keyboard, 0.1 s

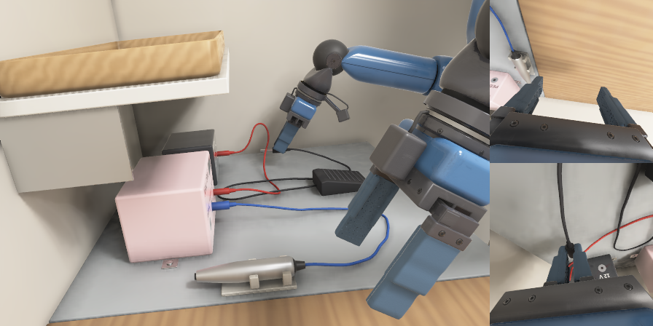R 57 281 863, -52 85 8, -15 1 -99, 13. L 91 211 294, -53 85 -1, 2 0 -100, 94. Camera 336, -3 35 94, 100 10 0

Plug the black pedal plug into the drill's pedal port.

R> a1 r9 s18 q1 x13
